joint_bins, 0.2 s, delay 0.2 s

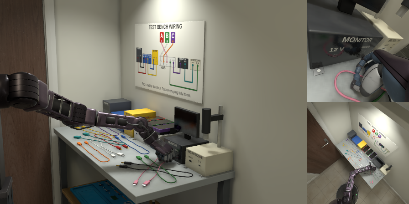R joints 61 26 103 67 -78 -43 39, 272 -688 -4, 17 -13 -98, -59 -80 1, 0, tips 16 32 89, 18 44 91, 5 36 56, -8 33 50, -18 33 45. Torso joints 644. Base. Camera -1064 -280 523, 95 -25 -19, -25 -97 0

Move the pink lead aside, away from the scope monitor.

136 126 128 138 125 125 121 1 128 128 128 128 128 128 128 129 127 128 128 128 128 128 128 128 128 128 128
